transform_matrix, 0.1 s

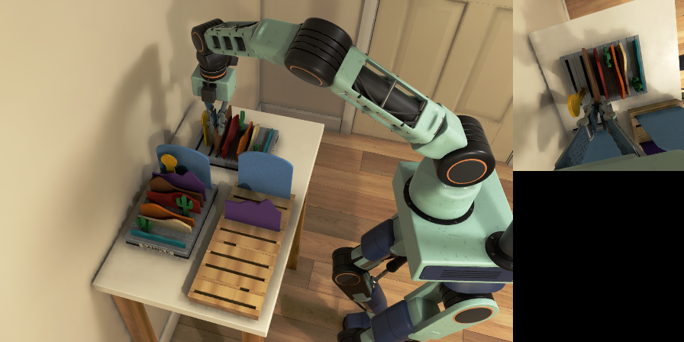R 540 -272 917, 0 -1 -100, -97 24 0, 5. Base. Camera 414 662 1823, 1 -65 -76, -100 -3 0
matrix: -0.244 -0.970 0.001 0.540 -0.970 0.244 -0.005 -0.272 0.005 -0.002 -1.000 0.917; gripper: 0.005
base: 0.000 0.000 0.000

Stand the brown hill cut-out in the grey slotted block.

matrix: -0.243 -0.970 0.001 0.540 -0.970 0.243 -0.006 -0.272 0.006 -0.002 -1.000 0.913; gripper: 0.000
